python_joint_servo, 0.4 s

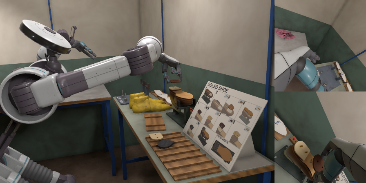R joints 139 3 -90 77 58 -103 53, 832 131 246, 2 -50 -87, 100 8 -2, 35, tips 22 20 153, 21 94 155, 9 55 78. L joints -30 55 118 127 86 -92 106, 359 663 396, 77 -28 -58, -11 -94 31, 119, tips 21 14 152, 30 -130 154, 6 -130 154. Torso joints 295. Base. Camera 383 -1265 531, 15 96 -23, 98 -17 -6
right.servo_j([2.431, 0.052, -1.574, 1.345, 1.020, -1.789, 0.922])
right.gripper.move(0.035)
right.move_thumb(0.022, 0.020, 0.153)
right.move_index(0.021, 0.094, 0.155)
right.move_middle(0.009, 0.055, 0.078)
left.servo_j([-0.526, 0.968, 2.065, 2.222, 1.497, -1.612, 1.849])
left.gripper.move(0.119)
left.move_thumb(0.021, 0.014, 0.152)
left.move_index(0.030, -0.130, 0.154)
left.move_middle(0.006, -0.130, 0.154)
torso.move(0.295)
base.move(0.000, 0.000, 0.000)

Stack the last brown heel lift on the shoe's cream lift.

right.servo_j([2.415, -0.100, -1.592, 1.150, 0.997, -1.740, 0.896])
right.gripper.move(0.020)
right.move_thumb(0.022, 0.032, 0.151)
right.move_index(0.023, 0.082, 0.153)
left.servo_j([-0.525, 0.971, 2.072, 2.220, 1.501, -1.616, 1.850])
torso.move(0.292)
